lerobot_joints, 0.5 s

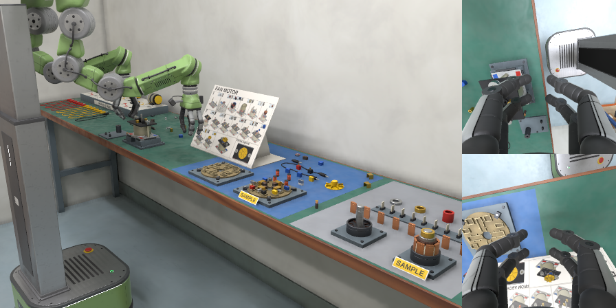R joints 34 -18 68 59 124 143 9, 411 -421 143, -1 1 -100, 15 99 1, 34, tips 18 -25 146, 18 25 146, -18 25 146, -18 -25 146. L joints -49 -37 86 59 53 -139 92, 311 -68 160, 0 -1 -100, -99 17 0, 23, tips 19 19 146, 18 -20 146, -18 -19 146, -18 19 146. Torso joints 759. Base. Camera -645 -1984 641, 60 74 -30, 78 -63 -2
{"right_j1.pos": 34.3, "right_j2.pos": -17.5, "right_j3.pos": 68.3, "right_j4.pos": 58.9, "right_j5.pos": 124.3, "right_j6.pos": 142.5, "right_j7.pos": 8.6, "right_grip.pos": 27, "right_thumb_x.pos": 17.9, "right_thumb_y.pos": -25.1, "right_thumb_z.pos": 146.1, "right_index_x.pos": 18.4, "right_index_y.pos": 24.9, "right_index_z.pos": 146.5, "right_middle_x.pos": -18.4, "right_middle_y.pos": 25.0, "right_middle_z.pos": 146.4, "right_ring_x.pos": -18.4, "right_ring_y.pos": -25.1, "right_ring_z.pos": 146.5, "left_j1.pos": -49.0, "left_j2.pos": -36.9, "left_j3.pos": 86.2, "left_j4.pos": 59.3, "left_j5.pos": 53.4, "left_j6.pos": -138.9, "left_j7.pos": 92.3, "left_grip.pos": 18, "left_thumb_x.pos": 18.6, "left_thumb_y.pos": 19.4, "left_thumb_z.pos": 146.4, "left_index_x.pos": 18.4, "left_index_y.pos": -19.8, "left_index_z.pos": 146.4, "left_middle_x.pos": -18.4, "left_middle_y.pos": -19.4, "left_middle_z.pos": 146.4, "left_ring_x.pos": -18.4, "left_ring_y.pos": 19.0, "left_ring_z.pos": 146.1, "t1.pos": 758.6, "forward.pos": 0.0, "left.pos": 0.0, "turn_left.pos": 0.0}

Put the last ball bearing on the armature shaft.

{"right_j1.pos": 34.4, "right_j2.pos": -17.3, "right_j3.pos": 68.1, "right_j4.pos": 58.7, "right_j5.pos": 124.4, "right_j6.pos": 142.5, "right_j7.pos": 8.6, "right_grip.pos": 27, "right_thumb_x.pos": 18.2, "right_thumb_y.pos": -25.1, "right_thumb_z.pos": 146.1, "right_index_x.pos": 18.4, "right_index_y.pos": 25.7, "right_index_z.pos": 146.4, "right_middle_x.pos": -18.4, "right_middle_y.pos": 24.5, "right_middle_z.pos": 146.3, "right_ring_x.pos": -18.4, "right_ring_y.pos": -24.6, "right_ring_z.pos": 146.5, "left_j1.pos": -49.1, "left_j2.pos": -36.5, "left_j3.pos": 86.1, "left_j4.pos": 59.0, "left_j5.pos": 53.4, "left_j6.pos": -138.9, "left_j7.pos": 92.4, "left_grip.pos": 18, "left_thumb_x.pos": 19.3, "left_thumb_y.pos": 19.1, "left_thumb_z.pos": 146.1, "left_index_x.pos": 18.4, "left_index_y.pos": -19.7, "left_index_z.pos": 146.4, "left_middle_x.pos": -18.4, "left_middle_y.pos": -19.5, "left_middle_z.pos": 146.4, "left_ring_x.pos": -18.4, "left_ring_y.pos": 18.7, "left_ring_z.pos": 146.2, "t1.pos": 758.6, "forward.pos": 9.1, "left.pos": -64.8, "turn_left.pos": -0.1}
